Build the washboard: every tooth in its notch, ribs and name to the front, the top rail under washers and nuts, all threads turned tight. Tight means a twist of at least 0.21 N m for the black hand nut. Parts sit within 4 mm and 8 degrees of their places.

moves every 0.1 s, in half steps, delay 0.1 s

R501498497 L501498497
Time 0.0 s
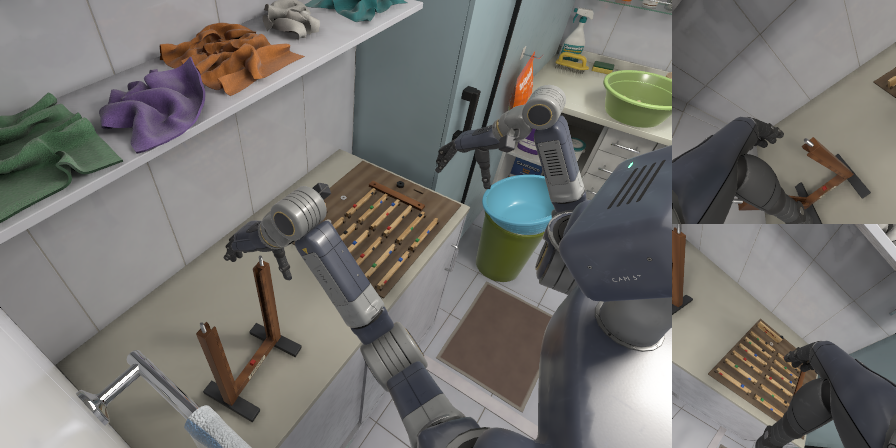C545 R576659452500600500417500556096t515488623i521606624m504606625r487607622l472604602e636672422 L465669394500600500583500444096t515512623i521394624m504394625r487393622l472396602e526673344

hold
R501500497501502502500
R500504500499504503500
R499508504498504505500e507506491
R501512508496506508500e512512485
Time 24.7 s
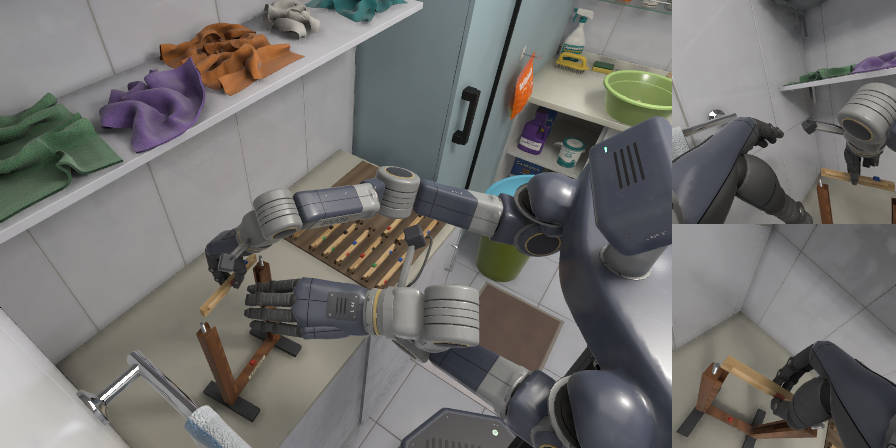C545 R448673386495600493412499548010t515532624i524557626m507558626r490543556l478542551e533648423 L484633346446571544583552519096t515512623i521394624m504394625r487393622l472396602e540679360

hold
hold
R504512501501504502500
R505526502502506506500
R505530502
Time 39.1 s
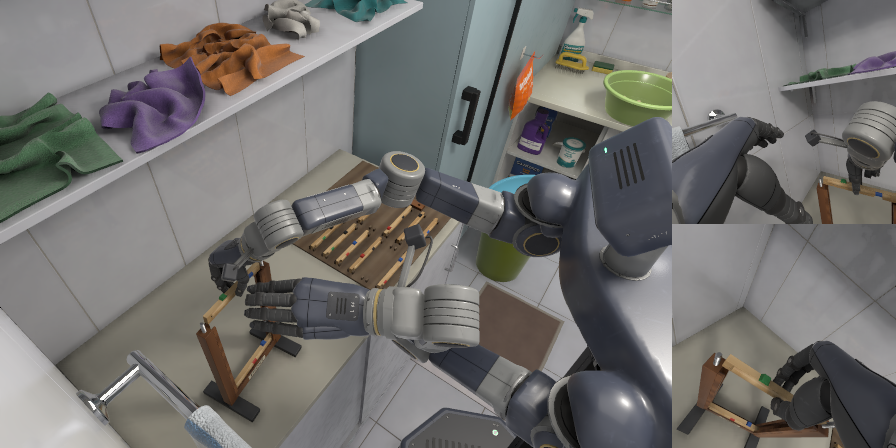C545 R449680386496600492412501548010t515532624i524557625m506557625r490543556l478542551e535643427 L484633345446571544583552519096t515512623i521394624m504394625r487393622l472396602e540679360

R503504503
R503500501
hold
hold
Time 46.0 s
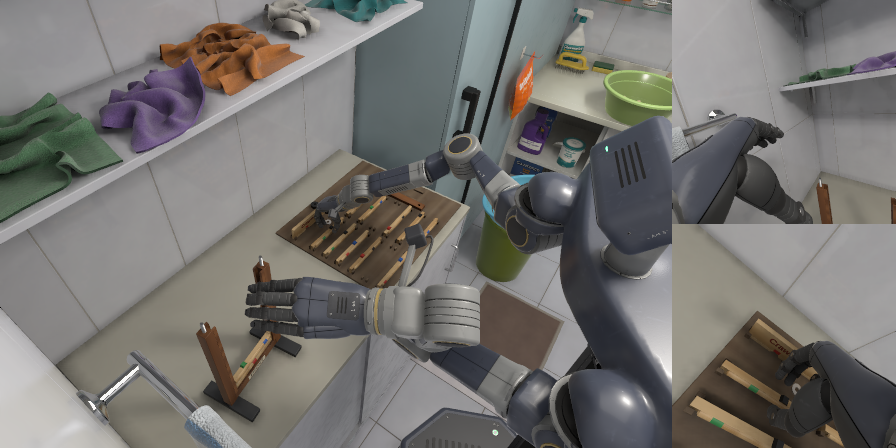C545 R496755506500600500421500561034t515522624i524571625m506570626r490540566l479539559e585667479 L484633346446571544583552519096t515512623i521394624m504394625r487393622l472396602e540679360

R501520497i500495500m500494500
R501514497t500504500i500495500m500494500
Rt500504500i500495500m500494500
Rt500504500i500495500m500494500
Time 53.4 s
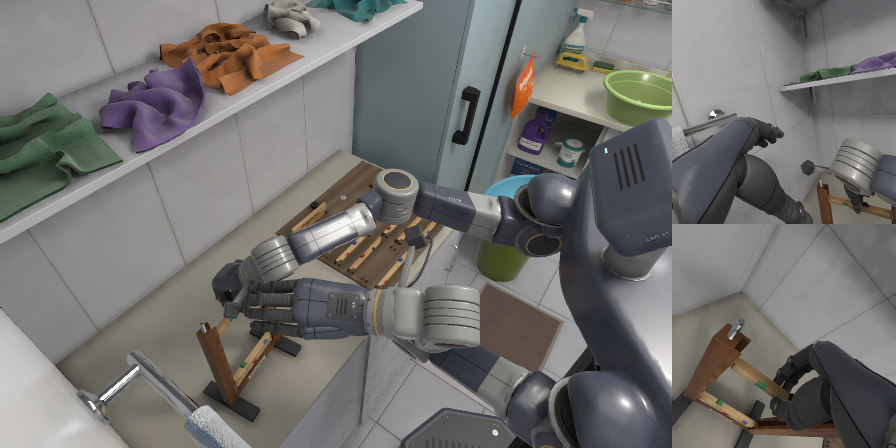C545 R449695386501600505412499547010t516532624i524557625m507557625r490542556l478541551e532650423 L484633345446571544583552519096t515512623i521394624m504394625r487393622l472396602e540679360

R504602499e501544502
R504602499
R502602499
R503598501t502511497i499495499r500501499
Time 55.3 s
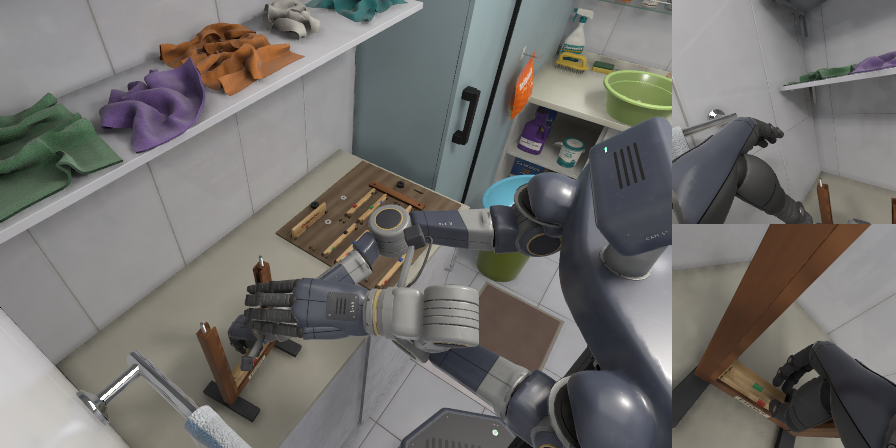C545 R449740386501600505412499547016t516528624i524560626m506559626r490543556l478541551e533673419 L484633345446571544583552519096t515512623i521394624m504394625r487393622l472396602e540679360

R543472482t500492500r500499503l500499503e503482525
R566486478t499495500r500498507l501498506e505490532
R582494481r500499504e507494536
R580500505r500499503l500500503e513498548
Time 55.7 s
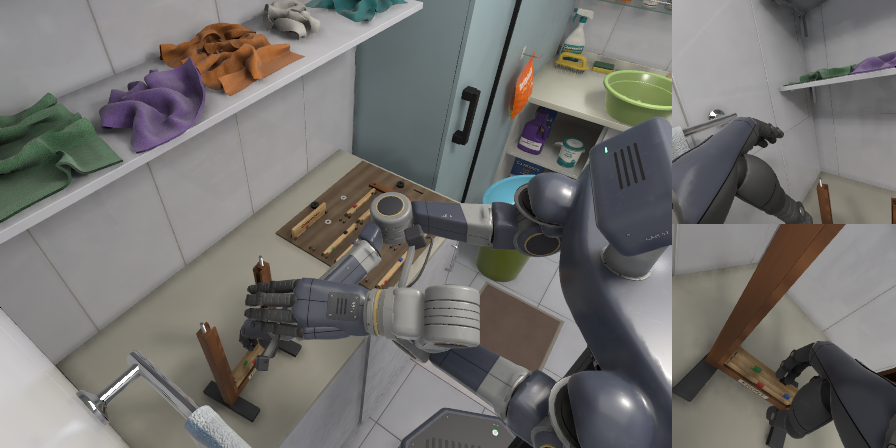C545 R460735382501600504412499547038t515520624i524573626m506573626r490541561l479540556e534669426 L484633345446571544583552519096t515512623i521394624m504394625r487393622l472396602e540679360

R571506538499502498500r500500502l500500502e524504566
R563512568r500500502l500500502e533506578
R558516588499504498500r500500502e545506588
R553516593r500500502e550504584
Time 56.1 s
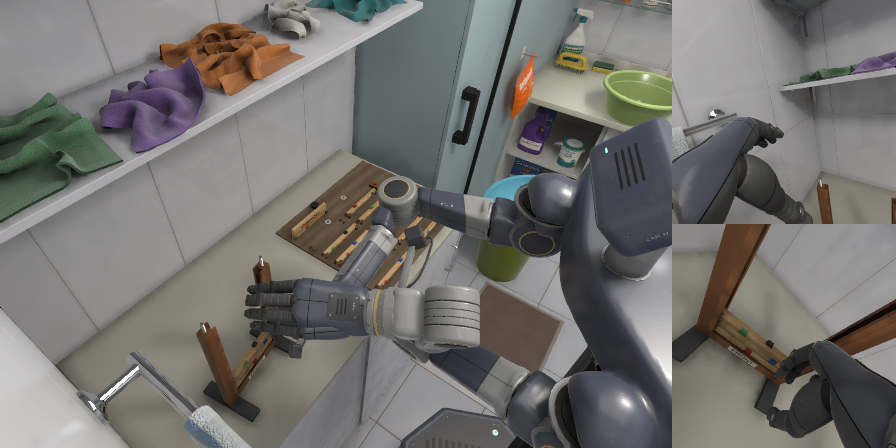C545 R474737392501600504412499548038t515520624i524573626m506574626r490541564l478539559e539669440 L484633345446571544583552519096t515512623i521394624m504394625r487393622l472396602e540679360

R553516593498504501500e557502581
R555514593e562498575
R556512590500502500500e569498573
R556510590500504500500e573498567
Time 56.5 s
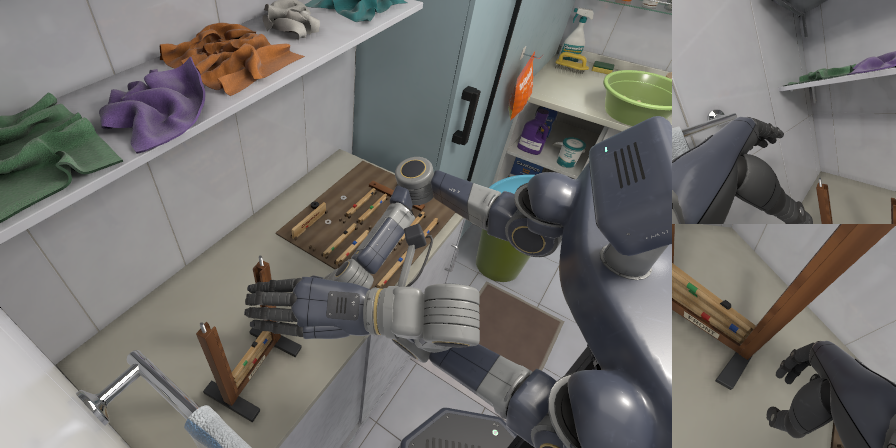C545 R486740413500600503413499550038t515520624i524573626m506574626r490541565l478539559e552669459 L484633346446571544583552519096t515512623i521394624m504394625r487393622l472396602e540679360

R558510589e578492561
R558508589500504500500e585492556
R560506589e588490549
R562508588499504498500e590488542
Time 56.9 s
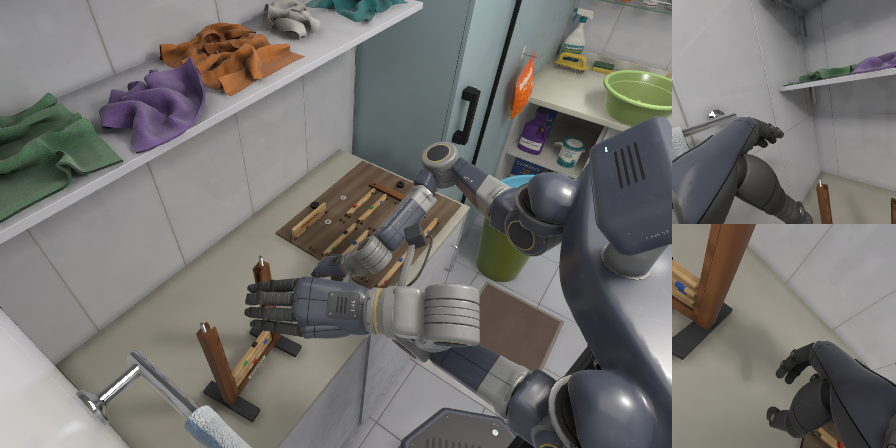C545 R499743434500600503415499552038t515520624i524573626m506574626r490541565l478539559e570668473 L484633346446571544583552519096t515512623i521394624m504394625r487393622l472396602e540679360

R562508588e589482533
R561506586500504500500e593482528
R560506589e595480521
R560508589500504500500e590476514
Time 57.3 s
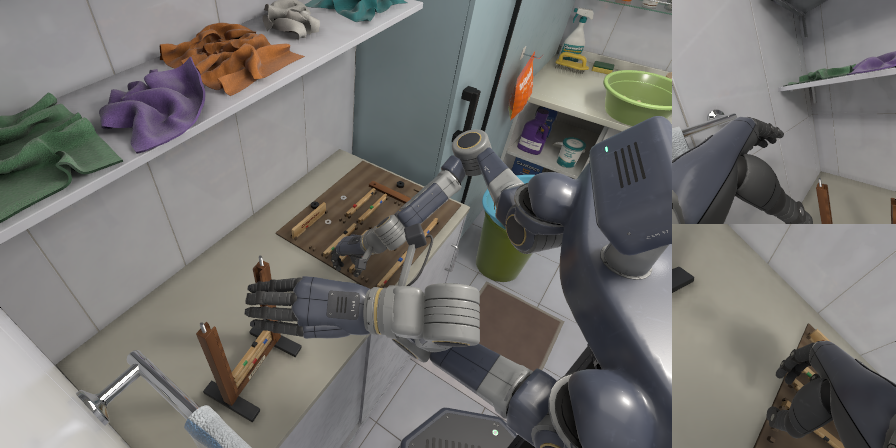C545 R512745453501600502416499555038t515520624i524573626m506574626r490541565l478539559e591664481 L484633346446571544583552519096t515512623i521394624m504394625r487393622l472396602e540679360

R560506589e586474507
R561506586498504501500e581474500
R562506588e573470495
R562506588500504500500e561466493
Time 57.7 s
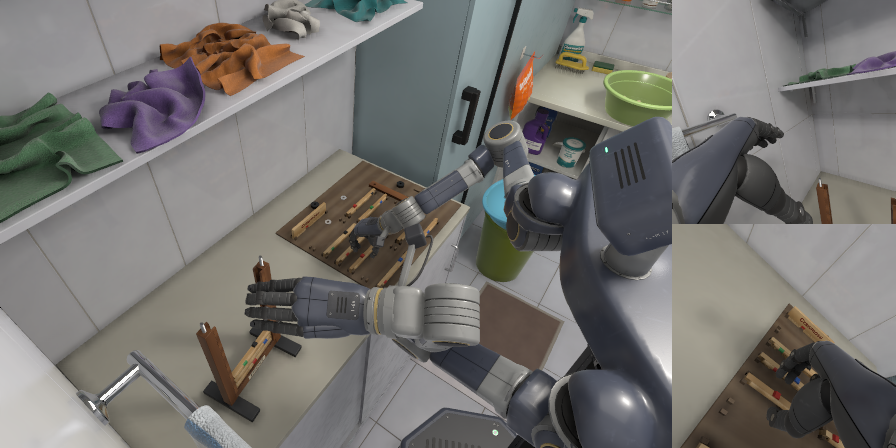C545 R524746471500600501417500556038t515520624i524573626m506574626r490541565l478539559e610659483 L484633346446571544583552519096t515512623i521394624m504394625r487393622l472396602e540679360

R560506589e554468491
R559506587500504500500e539470490
R561506586e524462491
R561508586498504501500e510456492
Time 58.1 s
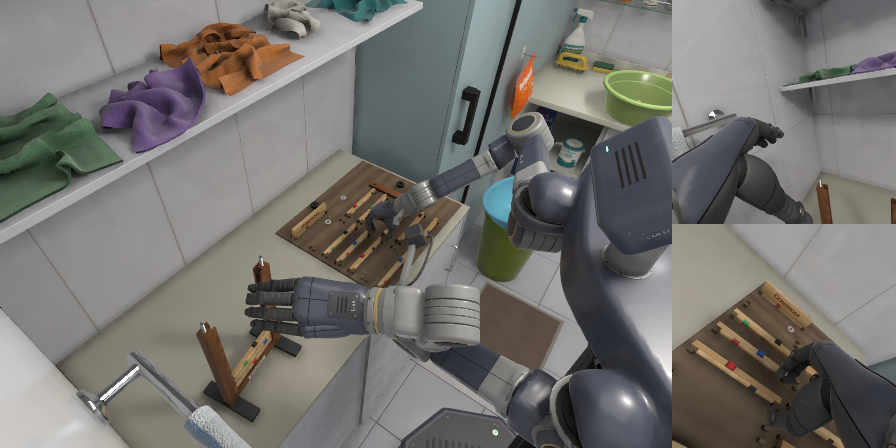C545 R539748493500600501419500559038t515520624i524573626m506574626r490541565l478539559e623652481 L484633346446571544583552519096t515512623i521394624m504394625r487393622l472396602e540679360

R559506585
R549504569
R537502555500502500500
R534502545
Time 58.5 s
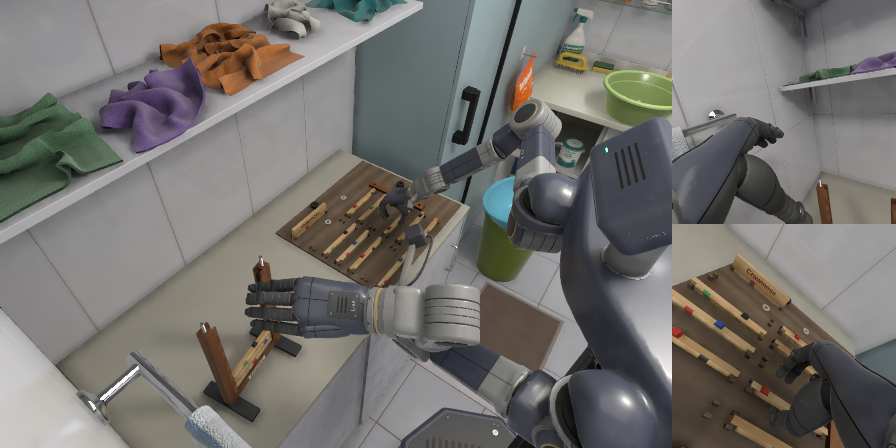C545 R550750511500600500420500560038t515520624i524573626m506574626r490541565l478539559e622642479 L484633346446571544583552519096t515512623i521394624m504394625r487393622l472396602e540679360

R527502539503502501500e487492500
R519506527503502501500e520526503
R514510514e535538502
R512510510e536540500
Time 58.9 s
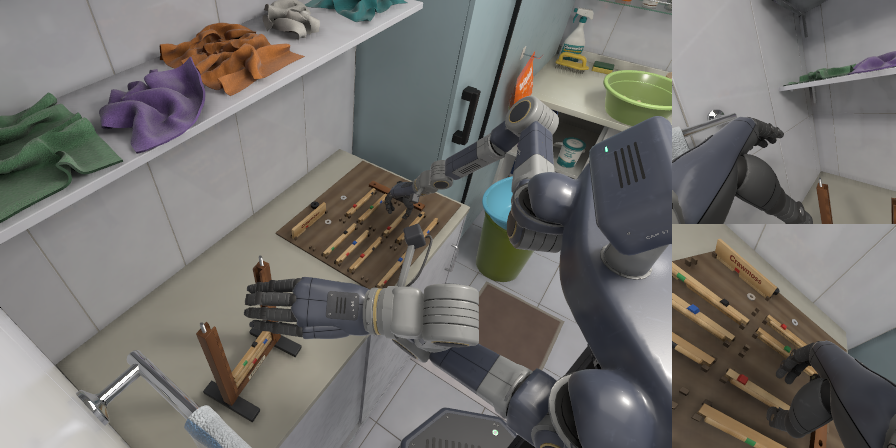C545 R555751519500600501421499561038t515520624i524573626m506574626r490541565l478539559e620640480 L484633346446571544583552519096t515512623i521394624m504394625r487393622l472396602e540679360

R510510509e535542498
R507504506500500500500e523528498
hold
hold
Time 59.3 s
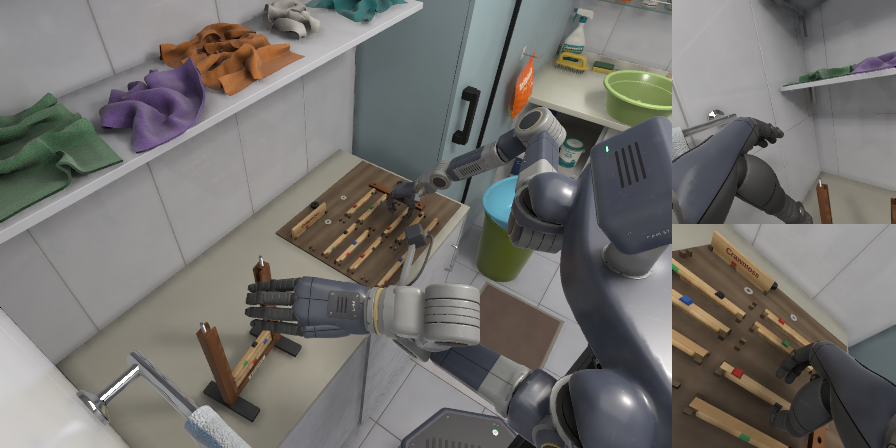C545 R557753521500600500421500561038t515520624i524573626m506574626r490541565l478539559e627647479 L484633346446571544583552519096t515512623i521394624m504394625r487393622l472396602e540679360

hold
R499512496t500504500i500494500m500495500e501518502
R499528496t500505500m500494500e503538503
R501532496t500505500i500493500m500494500e501542504
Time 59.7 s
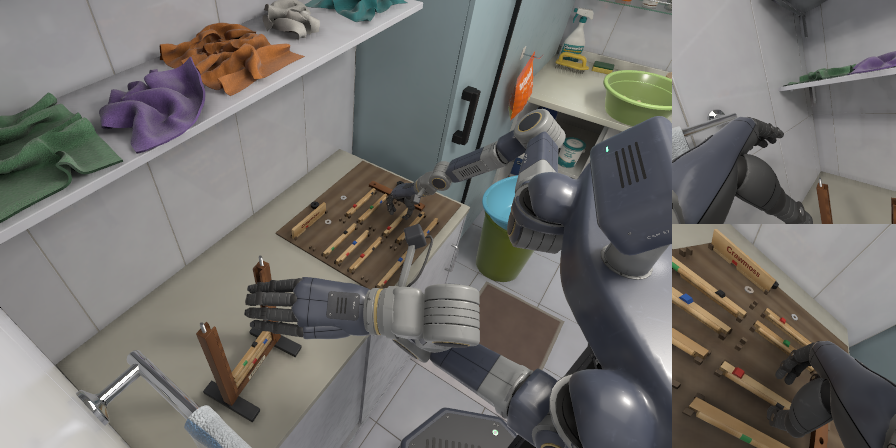C545 R556755521500600500421500561034t515522624i524570626m506571626r490541565l478539559e627649479 L484633346446571544583552519096t515512623i521394624m504394625r487393622l472396602e540679360

R501526497t500504500i500493500m500494500
R501518497t500504500i500493500m500494500
R501512496t500504500i500493500m500494500e506524500
R499506498t500504500i500493499m500494499
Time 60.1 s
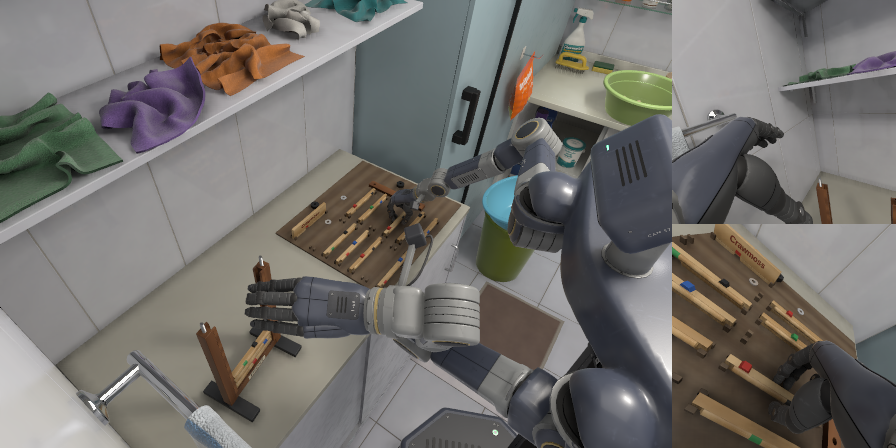C545 R556761521500600500421500561022t515526624i524563626m506564626r490541565l478539559e628655480 L484633346446571544583552519096t515512623i521394624m504394625r487393622l472396602e540679360

Rt500504500i499493499m500494499
Rt500504500i499498500m500495500
Rt500505500m500496500
Rt500503499i499497499m500500499
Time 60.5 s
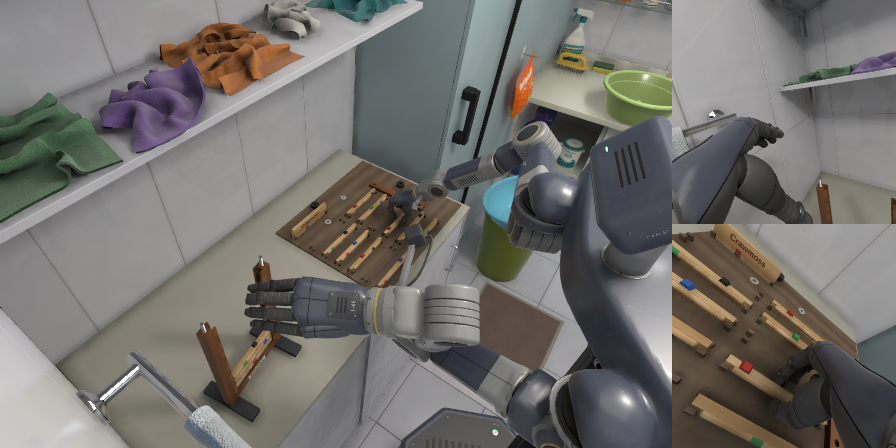C545 R556762521500600500421500561012t515531625i524558626m506558626r490541565l478539559e629658479 L484633346446571544583552519096t515512623i521394624m504394625r487393622l472396602e540679360

R503498497t500507498i499494498m500498498r500500499l501500499
Rt501511496i499492497m499495497r500500497l501500497
hold
Rt501511497i499492497m500494498r500500497
Rr500500497l500500498
Rl500500498
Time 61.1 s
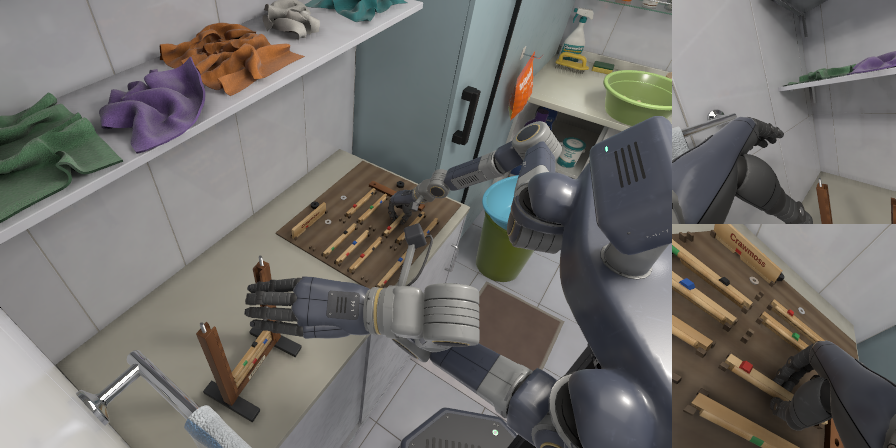C545 R556762521500600500421500561010t515532624i524557626m506558625r490540562l479540557e629658479 L484633346446571544583552519096t515512623i521394624m504394625r487393622l472396602e540679360

Rr500500497l500501498
R502496495
R501490496r500501497l500501498e509508497
R498472494e519502495
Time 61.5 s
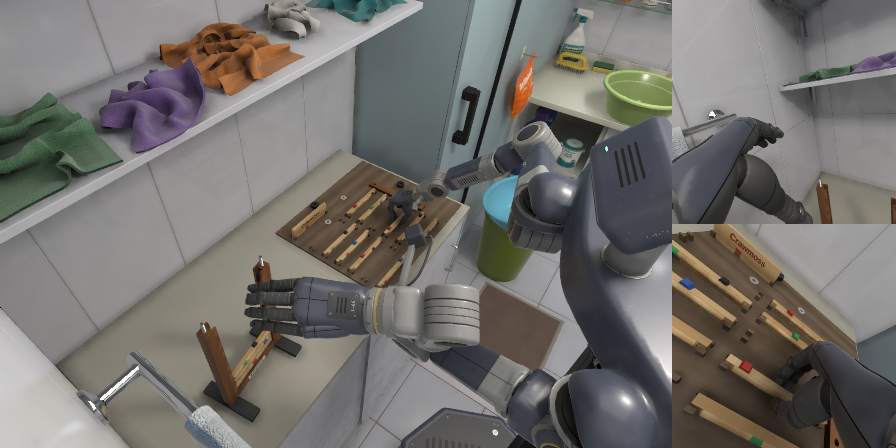C545 R556762521500600500421500561010t515532624i525557626m507557625r490540559l479540554e629657479 L484633346446571544583552519096t515512623i521394624m504394625r487393622l472396602e540679360

R492452490
R470438477498498501500r500501498l500501498
R448430464
R433434456498496501500
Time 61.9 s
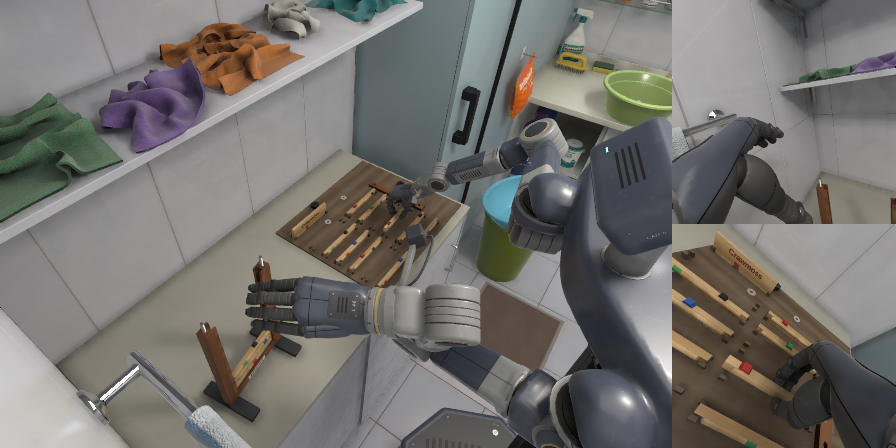C545 R555755520500600500421500561010t515532624i524556625m507557625r490541557l478541553e631654478 L485633346446571544583552519096t515512623i521394624m504394625r487393622l472396602e540679360

R425436453
R425438451498496501500
R426440450e453468506
R426440450498498501500e453466505
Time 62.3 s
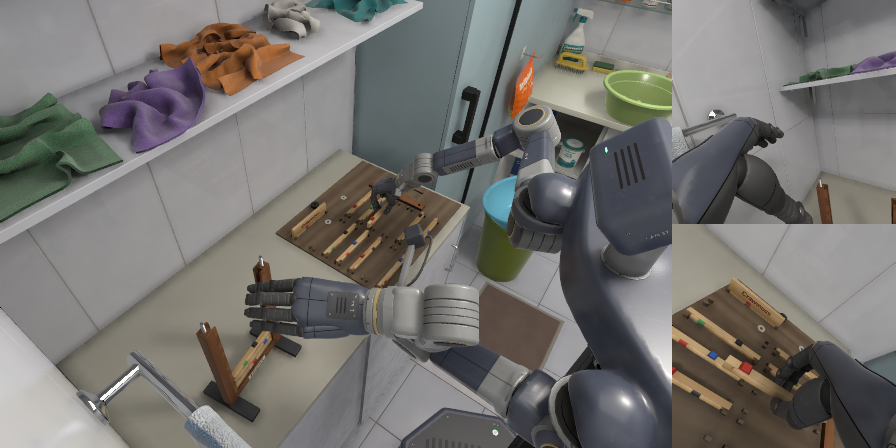C545 R539740510499600499420500559010t515532624i524556625m507557625r490542556l478542551e624645480 L484633346446571544583552519096t515512623i521394624m504394625r487393622l472396602e540679360

R426438450499496503500e452472503
R428438450499496503500
R430438447498496501500e456494503
R431438444498496501500e466512506
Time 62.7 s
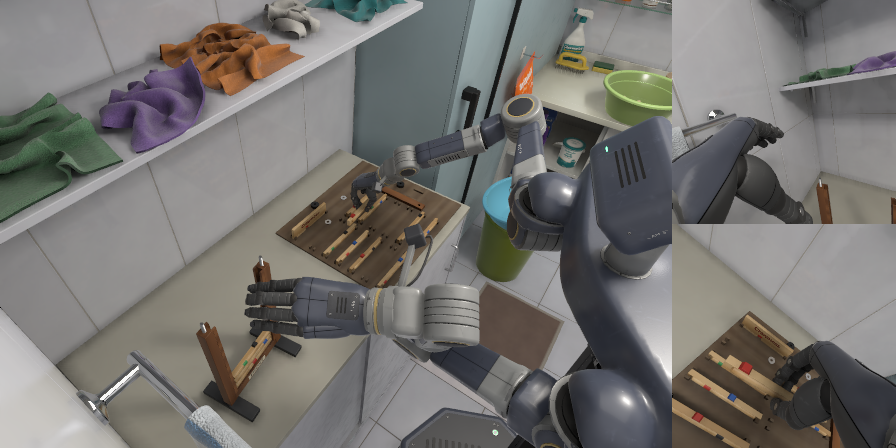C545 R521726498498600498418500557010t515532624i524556625m507557625r490542556l478542551e614639480 L484633346446571544583552519096t515512623i521394624m504394625r487393622l472396602e540679360

R434438441e462512506
R439436437499496503500e456510503
R441436437e454512502
R444438433498496501500e449518501
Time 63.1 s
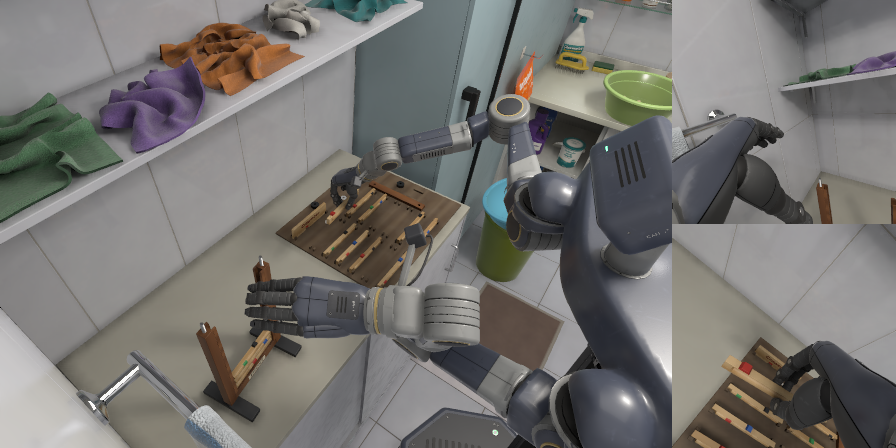C545 R506712486498600496416500555010t515532624i524556625m507557625r490542556l478542551e605640481 L484633346446571544583552519096t515512623i521394624m504394625r487393622l472396602e540679360

R447436430498496501500e444520499
R450436429e441516496
R454436425498498501500e438516493
R459438421499496503500e436516489
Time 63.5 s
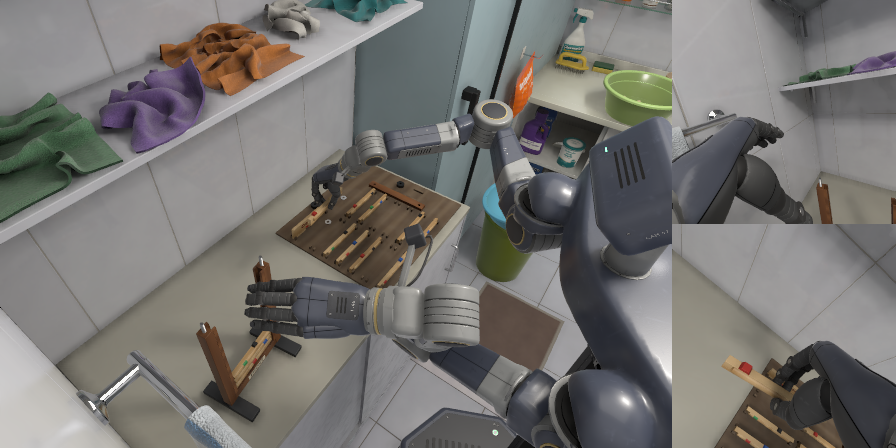C545 R493698471497600495415500553010t515532624i524556625m507557625r490542556l478542551e594644481 L484633346446571544583552519096t515512623i521394624m504394625r487393622l472396602e540679360

R462438420499496503500e434510484
R462438420498496501500e429514479
R463438418498496501500e426500472
R463440418e426500467
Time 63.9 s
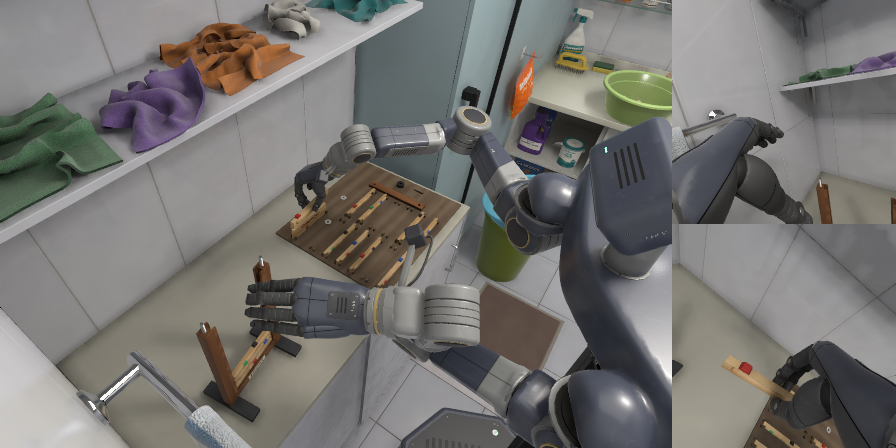C545 R484685454496600494414500551010t515532624i524556625m507557625r490542556l478542551e580646477 L484633346446571544583552519096t515512623i521394624m504394625r487393622l472396602e540679360

R463440418499498503500
R461448412498496501500
R461456410
R457468407501498502500
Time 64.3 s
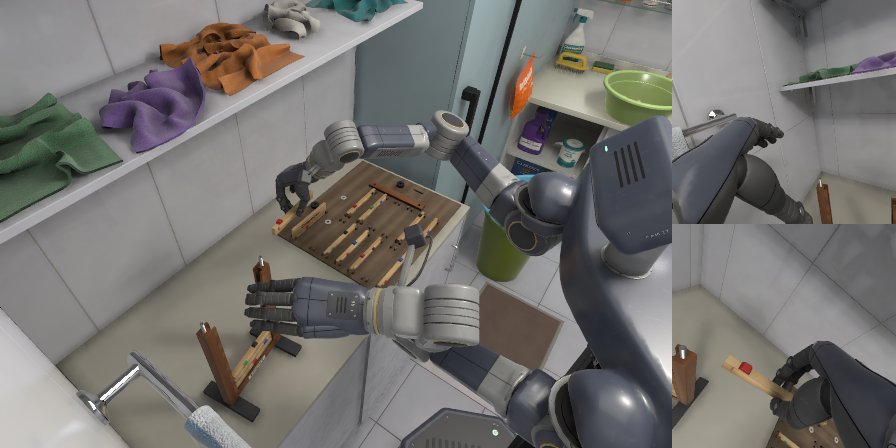C545 R475672436496600492413500549010t515532624i524556625m507557625r490542556l478542551e564643469 L484633346446571544583552519096t515512623i521394624m504394625r487393622l472396602e540679360

R454478404e435478432
R452488405e436480425
R450494405t502511497i498493498m499494497r499501500e439488420
R450498405e441494415
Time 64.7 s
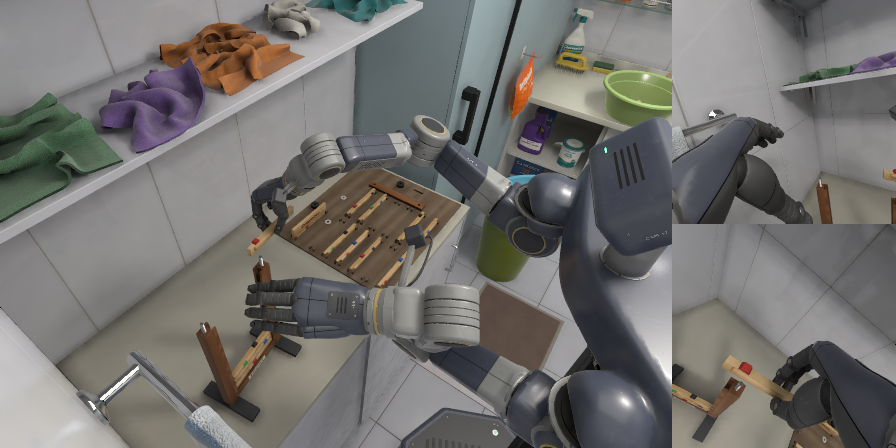C545 R466668418496600493412500548010t515532624i524556625m507557625r490542556l478542551e550639454 L484633346446571544583552519096t515512623i521394624m504394625r487393622l472396602e540679360

R452500405e448498410
R454502408e455498406
R458506415
R471518438
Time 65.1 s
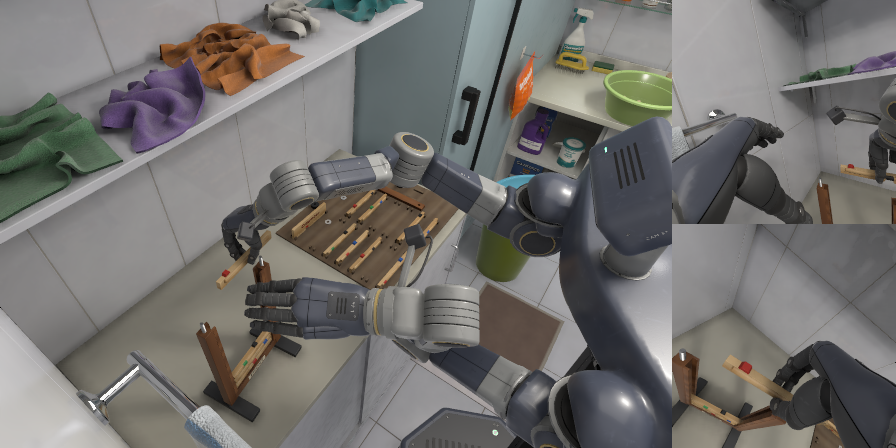C545 R454668395496600493412500548010t515532624i524557626m506557625r490543556l478542551e538637435 L484633345446571544583552519096t515512623i521394624m504394625r487393622l472396602e540679360

R485528465
R495520487
hold
hold
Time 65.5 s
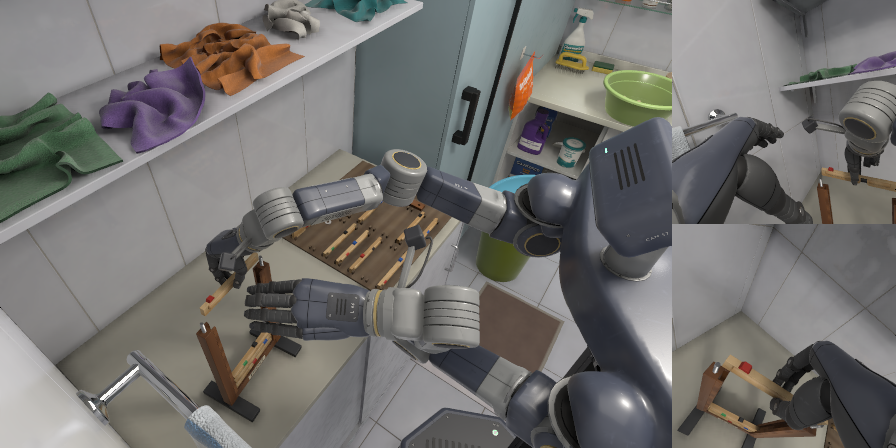C545 R449672385496600493412500548010t516532624i524557626m506557625r490543556l478542551e535640425 L484633345446571544583552519096t515512623i521394624m504394625r487393622l472396602e540679360

hold
hold
hold
R501512502498500501500
R501526502496500501500
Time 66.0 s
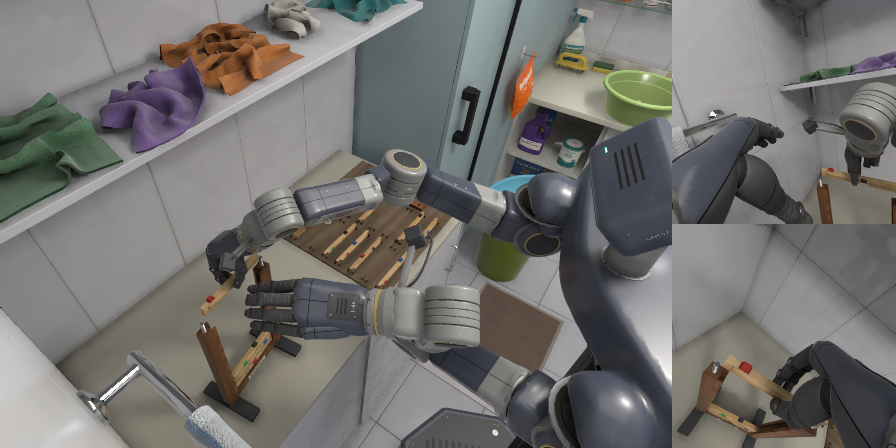C545 R449673386495600493412499548010t515532624i524557626m506557625r490543556l478542551e535640426 L484633345446571544583552519096t515512623i521394624m504394625r487393622l472396602e540679360

R501532502
R502528499
R502522499
R504516499
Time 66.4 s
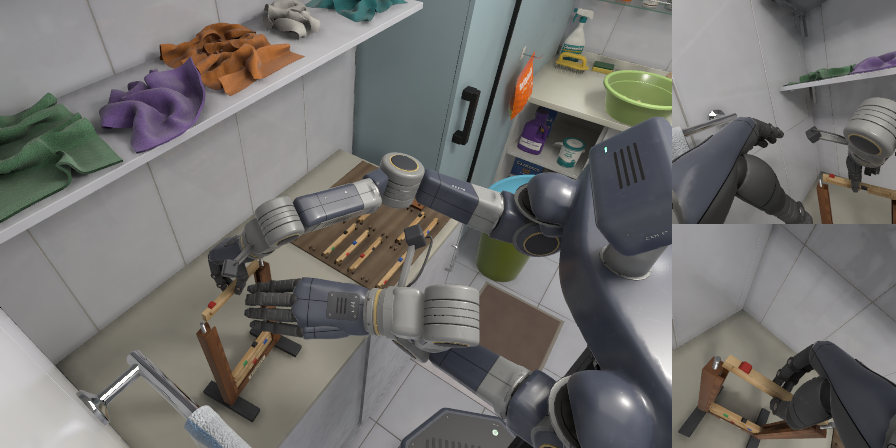C545 R448679386495599491412500548010t515532624i524557626m506557625r490543556l478542551e534644428 L484633346446571544583552519096t515512623i521394624m504394625r487393622l472396602e540679360

R505512502
R506506504
hold
R502500499
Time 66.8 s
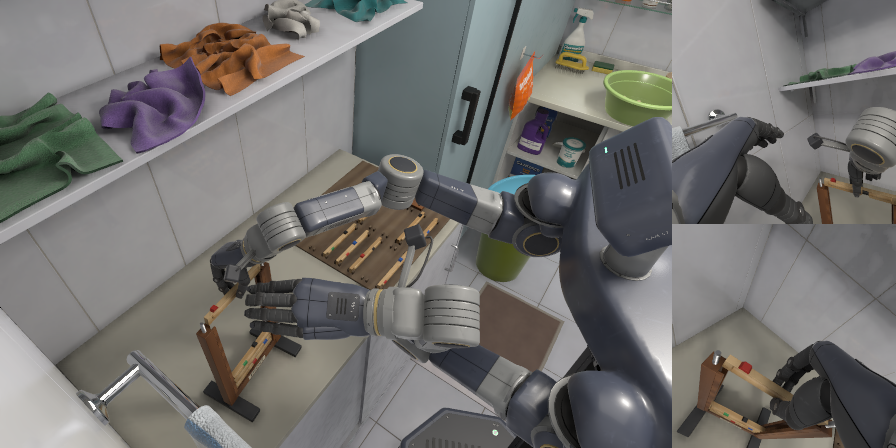C545 R449682386495599491412500548010t515532624i524557626m506557625r490543556l478542551e535645429 L484633345446571544583552519096t515512623i521394624m504394625r487393622l472396602e540679360

hold
hold
R503502497501500497500
R503506497503500497500
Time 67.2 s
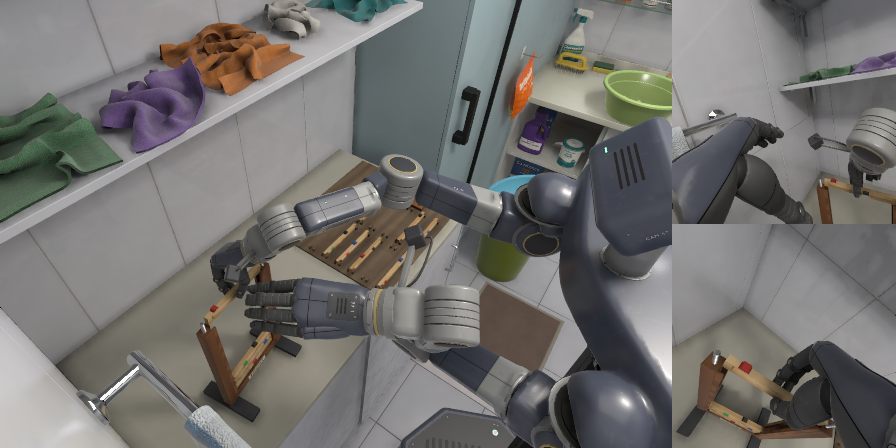C545 R448682387495599491412500548010t516532624i524557626m506557625r490543556l478542551e534646429 L484633345446571544583552519096t515512623i521394624m504394625r487393622l472396602e540679360

R503508497508500497500
R501510497509500497500
R501518497507500495500
R501530497505500496500t500511497e495506485
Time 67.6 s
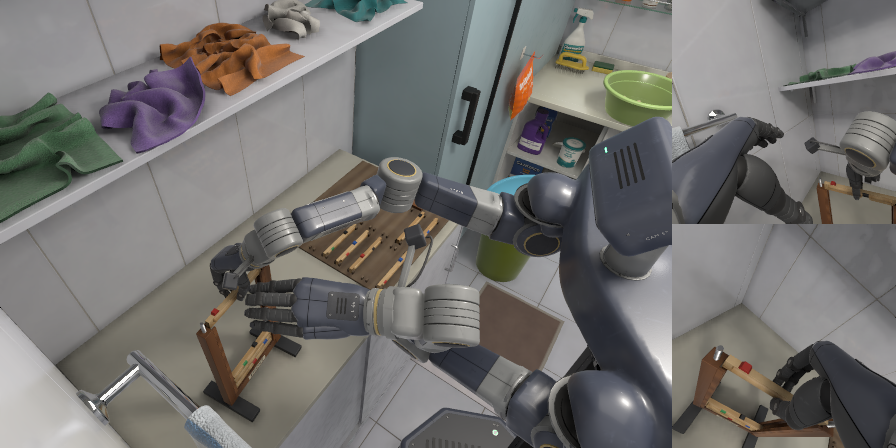C545 R449684386498600496412500548010t516532624i524557626m506557625r490543556l478542551e534646426 L484633345446571544583552519096t515512623i521394624m504394625r487393622l472396602e540679360

R502548499
R502564499
R502580499
R502590499
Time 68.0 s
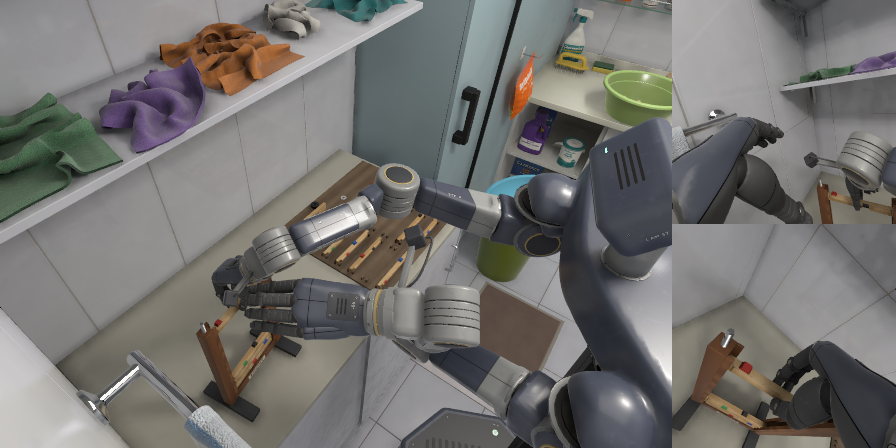C545 R448695386500600498412501548010t515532624i524556626m506557625r490543556l478542551e533650425 L484633345446571544583552519096t515512623i521394624m504394625r487393622l472396602e540679360

R503594501e498542501
R503594501
R504594499
R504594499
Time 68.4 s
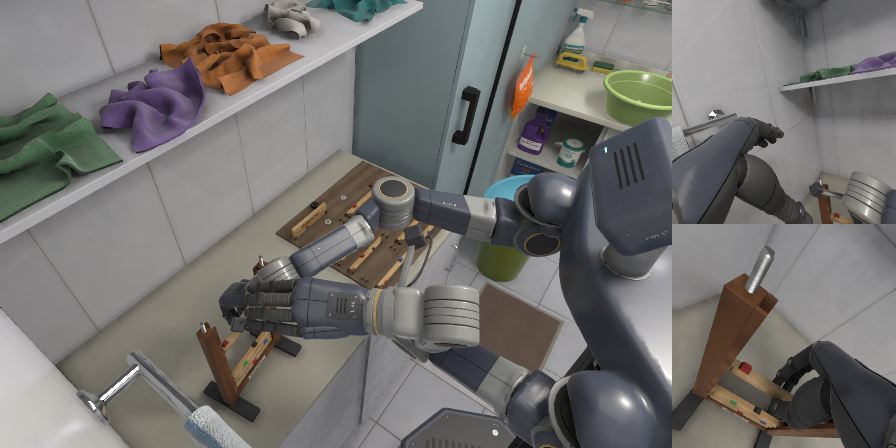C545 R448713386500600498412501548010t515531624i524556626m506557625r490543556l478542551e533660426 L484633345446571544583552519096t515512623i521394624m504394625r487393622l472396602e540679360

R502584499
R502572499e500532483
R504552499
R504532499
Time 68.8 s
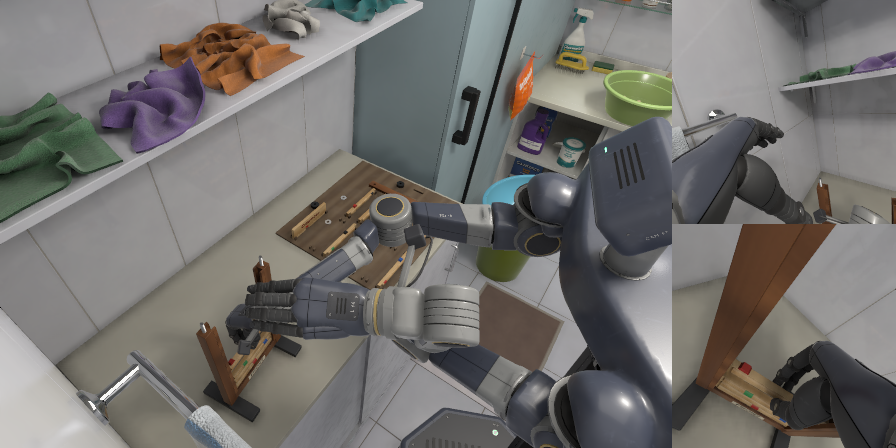C545 R448733386500600498412501548010t515531624i524556626m506557625r490543556l478542551e533669424 L484633345446571544583552519096t515512623i521394624m504394625r487393622l472396602e540679360

R503514501
hold
Ri499494498m500496499
hold
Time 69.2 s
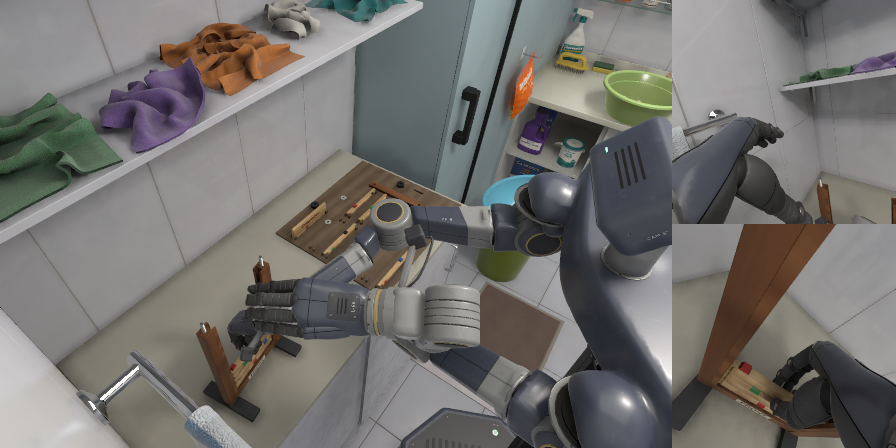C545 R448739386499600498412500548010t515531624i524556626m506557625r490543556l478542551e533671423 L484633345446571544583552519096t515512623i521394624m504394625r487393622l472396602e540679360

R502500499t501509498i499495499m500497499
Rt500503499i500498499m500499499
R502498499t500499500i500501500m500501500
Rt500498500i500502500m500502500
R502492499t500497500i500504500m500503500
R504472499t500496500i500504500m500504500
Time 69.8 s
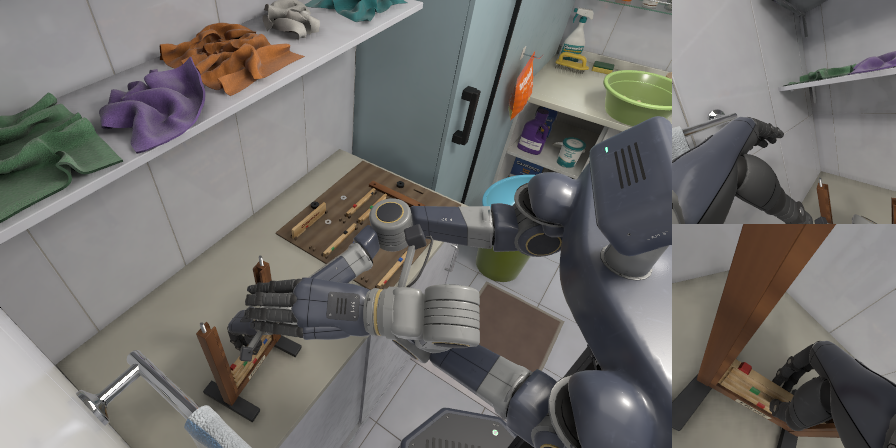C545 R448739386499600498412501548013t515530625i524558626m507558625r490543556l478542551e533671423 L484633345446571544583552519096t515512623i521394624m504394625r487393622l472396602e540679360

R508454497t500489500i499514500m500513500r500500503l501498502
R524458491t500492500i499514500m500513501r500499504l501497503
R543472484m500510500r500498507l500499504
R566486478t500499500i500504499r500499504l500499503e507490530
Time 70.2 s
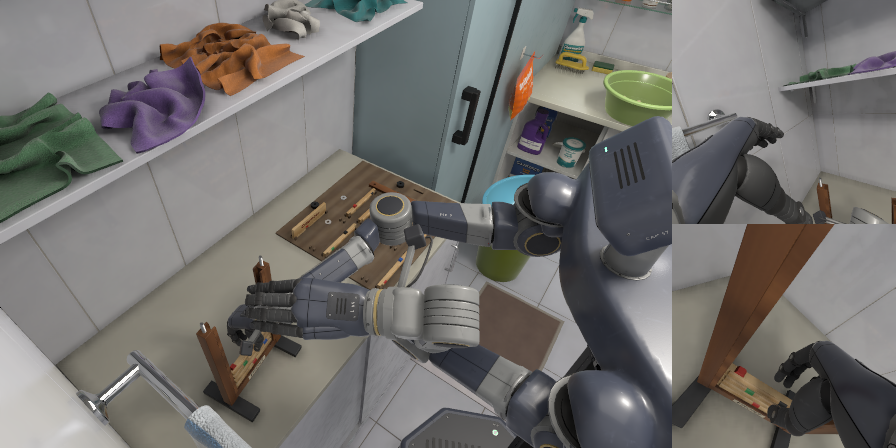C545 R450732385499600498412500548034t515521625i524570626m507569625r490542558l479540553e533668426 L484633345446571544583552519096t515512623i521394624m504394625r487393622l472396602e540679360

R582494479r500501504e508490533
R581502507502502499500r500500502l501500502e515494546
R572510540r500500502l501500502
R562516571499504498500
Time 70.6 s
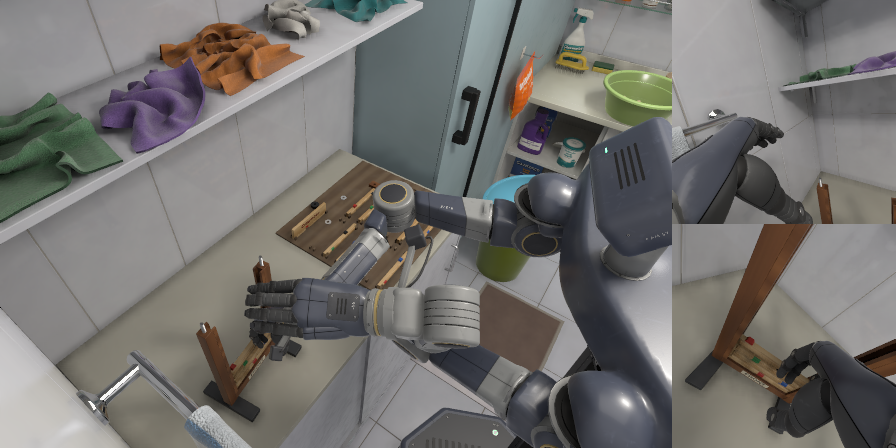C545 R466730383499600498412500548039t515520625i523573625m507573625r490542564l478539556e536666434 L484633345446571544583552519096t515512623i521394624m504394625r487393622l472396602e540679360

R558520588499504498500r500499501l500500502e544506580
R555520593502504499500r500499501e550502578
R555520593502504499500l500500502e558502577
R560520589499504498500r500500501e565506572
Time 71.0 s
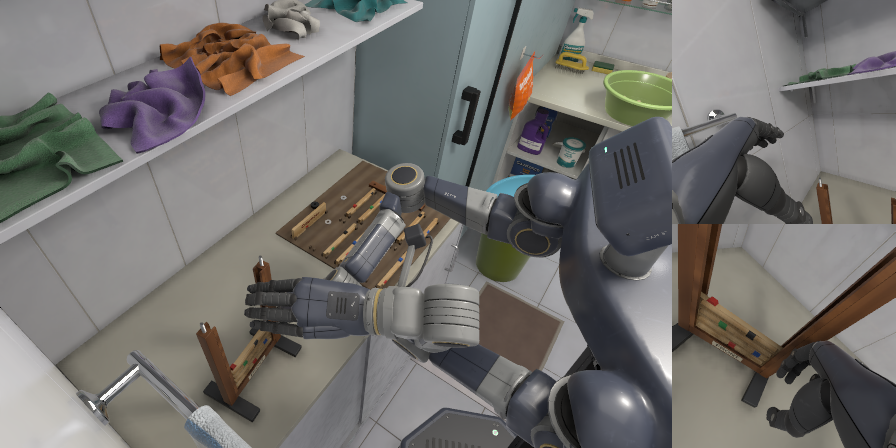C545 R479734400499600499414500551039t515520625i524574625m507573625r490541565l478539558e546667452 L484633346446571544583552519096t515512623i521394624m504394625r487393622l472396602e540679360

R565518585499504498500e569504566
R572518580502504499500e574502562
R576518574502504499500e579498558
R579518571502504499500e583496553
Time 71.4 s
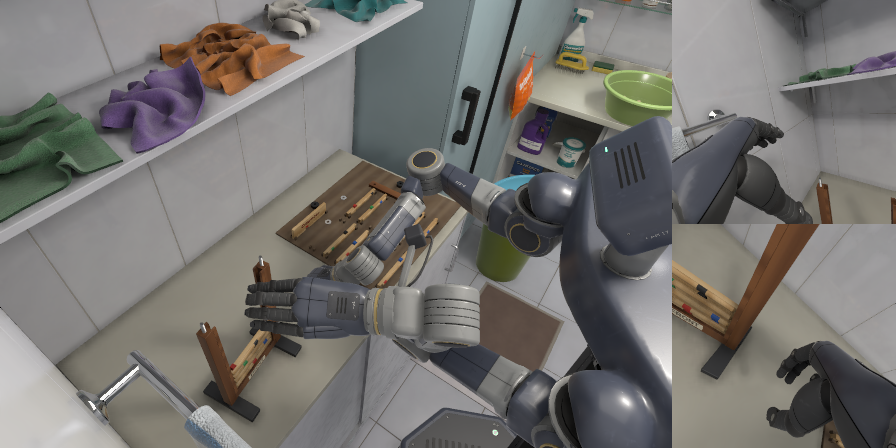C545 R493739420499600499415500553039t515520625i524574625m507573625r490540566l478539560e562668468 L484633346446571544583552519096t515512623i521394624m504394625r487393622l472396602e540679360

R582516568502504499500e590496548
R584516567500506500500e593496538
R584516567e597486533
R584516567501504497500
